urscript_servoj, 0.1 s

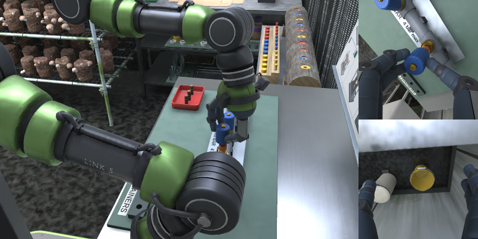R joints 5 45 32 -3 -116 -5, 624 -271 88, 0 0 -100, 100 0 0, 126, tips 0 -75 146, 12 74 147, -12 74 147. L joints -16 42 50 11 -73 149, 681 50 156, -22 22 -95, 66 -68 -31, 23, tips 0 20 145, 12 -20 146, -12 -20 146. Torso joints 829. Base. Camera 728 -549 617, -20 79 -58, 98 21 -4
servoj([0.0812, 0.7777, 0.5541, -0.0581, -2.0265, -0.0879]) # right
rq_move(0) # right
set_thumb([0.000, -0.075, 0.146]) # right
set_index([0.012, 0.074, 0.147]) # right
set_middle([-0.012, 0.074, 0.147]) # right
servoj([-0.2790, 0.7329, 0.8742, 0.1957, -1.2752, 2.5945]) # left
rq_move(209) # left
set_thumb([0.000, 0.020, 0.145]) # left
set_index([0.012, -0.020, 0.146]) # left
set_middle([-0.012, -0.020, 0.146]) # left
set_torso([0.829])
set_base([0.000, 0.000, 0.0000])

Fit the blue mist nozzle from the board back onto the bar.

servoj([-0.2812, 0.7286, 0.8709, 0.1901, -1.2615, 2.5939]) # left
rq_move(239) # left
set_thumb([0.000, 0.010, 0.142]) # left
set_index([0.012, -0.013, 0.144]) # left
set_middle([-0.012, -0.012, 0.144]) # left
set_base([0.000, 0.000, 0.0001])
